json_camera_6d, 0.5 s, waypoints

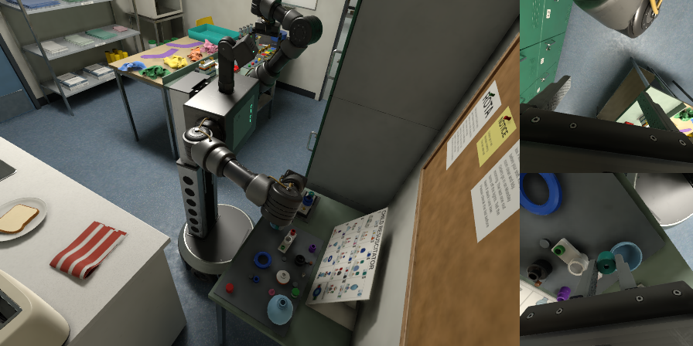R 86 233 1180, -9 71 69, -49 -64 59, 29. L 27 -608 1272, -9 60 80, -96 -26 8, 110. Base. Camera 1807, 9 -71 -69
{"right": {"position": [0.086, 0.233, 1.180], "rotation": [-0.866, 0.287, -0.409, -0.492, -0.639, 0.592], "gripper": 0.029}, "left": {"position": [0.027, -0.608, 1.272], "rotation": [-0.259, 0.759, -0.598, -0.962, -0.261, 0.084], "gripper": 0.110}, "base": [0.000, 0.000, 0.000]}

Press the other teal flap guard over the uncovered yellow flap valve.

{"right": {"position": [0.203, 0.158, 1.267], "rotation": [-0.866, 0.289, -0.407, -0.491, -0.639, 0.592], "gripper": 0.000}, "left": {"position": [0.027, -0.608, 1.271], "rotation": [-0.259, 0.758, -0.598, -0.961, -0.262, 0.084], "gripper": 0.110}, "base": [0.000, 0.000, 0.000]}
